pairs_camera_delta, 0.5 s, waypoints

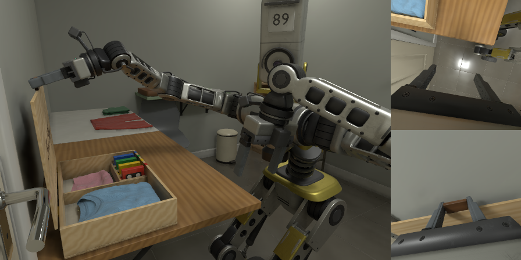R -389 -117 623, -84 41 -35, -47 -24 85, 50. L 139 88 583, -21 91 35, 88 2 47, 90. Base. Camera 423, 1 -96 -27

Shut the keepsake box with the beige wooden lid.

R: position x=+31 y=-3 z=+15 rotation rx=+0.3 ry=-0.3 rz=-0.9 grip=-8 | L: position x=+0 y=+0 z=+0 | base forward=+0 left=+0 turn_left=+0.0
